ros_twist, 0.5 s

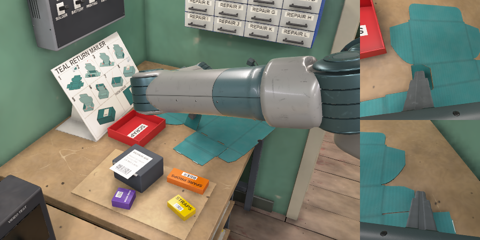R 740 -331 17, 67 -6 -74, -8 -100 1, 0. L 706 -34 59, 40 -22 -89, 14 -95 29, 0. Base. Camera -111 738 794, 63 -54 -56, -65 -76 2

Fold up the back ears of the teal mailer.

right_twist: {linear: {x: -0.001, y: 0.006, z: 0.006}, angular: {x: 0.00, y: 0.00, z: 0.00}}
right_gripper: {position: 0.000}
left_twist: {linear: {x: 0.005, y: -0.043, z: -0.063}, angular: {x: -0.23, y: -0.01, z: 0.01}}
left_gripper: {position: 0.000}
cmd_vel: {linear: {x: 0.000, y: 0.000}, angular: {z: 0.000}}
